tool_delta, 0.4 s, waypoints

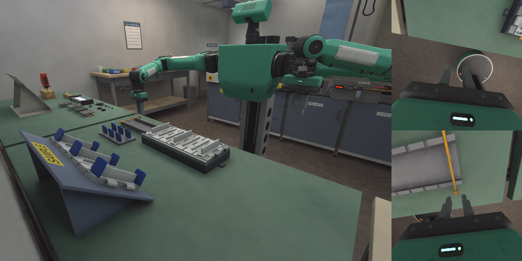R -341 348 1167, 0 100 -1, -74 0 67, 26. L 355 199 671, 0 100 0, -76 0 65, 26. Base. Camera 409, 0 38 93, 100 0 0

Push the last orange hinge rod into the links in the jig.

R501499532500499499500 L500500500 B500500500
